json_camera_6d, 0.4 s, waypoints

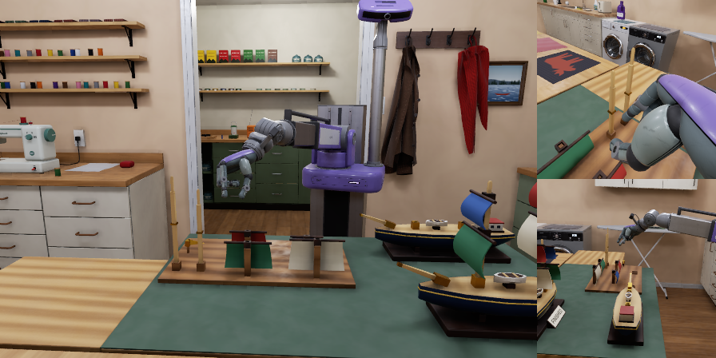R -89 36 928, 6 92 -39, -95 -7 -29, 12, tips 15 26 122, 15 70 123, 7 36 87, -8 31 78, -18 32 70. Base. Camera 406, 0 -98 -20
{"arm": {"position": [-0.089, 0.036, 0.928], "rotation": [0.295, -0.390, -0.872, -0.954, -0.065, -0.293], "gripper": 0.012, "thumb": [0.015, 0.026, 0.122], "index": [0.015, 0.070, 0.123], "middle": [0.007, 0.036, 0.087], "ring": [-0.008, 0.031, 0.078], "little": [-0.018, 0.032, 0.070]}, "base": [0.000, 0.000, 0.000]}

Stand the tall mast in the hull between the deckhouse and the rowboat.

{"arm": {"position": [-0.215, 0.044, 0.892], "rotation": [-0.082, -0.546, -0.834, -0.994, -0.021, 0.111], "gripper": 0.012, "thumb": [0.015, 0.026, 0.122], "index": [0.015, 0.069, 0.123], "middle": [0.007, 0.036, 0.087], "ring": [-0.008, 0.031, 0.078], "little": [-0.018, 0.032, 0.071]}, "base": [0.000, 0.000, 0.000]}
